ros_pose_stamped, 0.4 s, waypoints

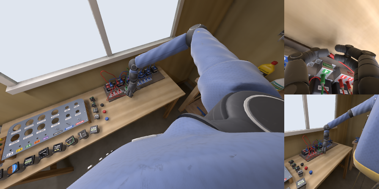R 669 -158 35, 0 14 -99, -56 82 12, 15, tips 0 -19 158, 15 18 159, -15 18 160. Base. Head -24 57. Camera 122 -35 869, 50 -22 -84, -40 -92 0
pose: {position: {x: 0.6694, y: -0.1576, z: 0.0346}, orientation: {x: -0.294, y: 0.953, z: 0.068, w: 0.021}}
gripper: {position: 0.0145}
thumb: {thumb_x: 0.0000, thumb_y: -0.0191, thumb_z: 0.1580}
index: {index_x: 0.0152, index_y: 0.0177, index_z: 0.1594}
middle: {middle_x: -0.0152, middle_y: 0.0181, middle_z: 0.1595}
base: {forward: 0.0000, left: 0.0000, turn_left: 0.000}
head: {pan: -0.411, tilt: 0.988}

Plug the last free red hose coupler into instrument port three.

pose: {position: {x: 0.6740, y: -0.1606, z: 0.0254}, orientation: {x: -0.266, y: 0.960, z: 0.070, w: 0.047}}
gripper: {position: 0.0156}
thumb: {thumb_x: 0.0000, thumb_y: -0.0196, thumb_z: 0.1582}
index: {index_x: 0.0152, index_y: 0.0184, index_z: 0.1597}
middle: {middle_x: -0.0152, middle_y: 0.0188, middle_z: 0.1596}
base: {forward: 0.0000, left: -0.0001, turn_left: 0.000}
head: {pan: -0.409, tilt: 0.987}
